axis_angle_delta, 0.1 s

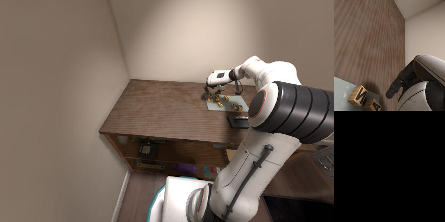R 711 -83 68, 41 -15 -90, 34 94 0, 22, tips 22 36 176, 22 97 178, 9 61 105, -14 57 94, -30 56 84. Base. Camera 22 165 546, 69 8 -72, 11 -99 0

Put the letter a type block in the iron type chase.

position: -0.1 0.0 -0.1; gripper: 2.2; thumb: 0.0 0.0 0.0; index: 0.0 -0.1 0.0; middle: 0.0 0.0 -0.1; ring: 0.0 0.0 0.0; little: 0.1 0.0 0.0
base: 0.0 0.0 0.0
